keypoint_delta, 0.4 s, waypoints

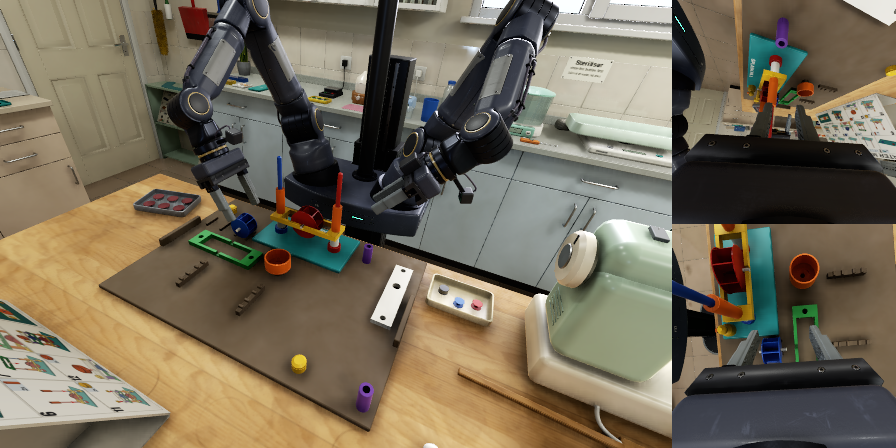R -184 377 603, 43 88 -20, -43 1 -90, 72. L 112 313 551, -71 70 12, -17 -1 -99, 33. Base. Camera 491, 4 56 83, 100 -7 0

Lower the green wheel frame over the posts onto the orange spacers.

R497539454471514511471512511 L500500500500500500500500500 B500500500
